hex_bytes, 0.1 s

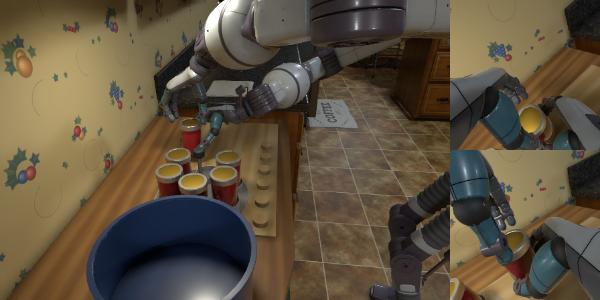R -118 485 900, -60 60 -53, -66 1 75, 58, tips 20 18 153, 30 96 155, 6 97 155. L -128 397 898, 1 100 -1, 92 -1 -38, 78, tips 21 -9 153, 34 -107 155, 9 -107 155. Base. Camera 551, -2 50 87, 100 4 0

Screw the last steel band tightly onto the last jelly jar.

800800800800800800A2A8008008008008008008008008007F98067FE7F880D5D6582800800800800800800800800800800800800
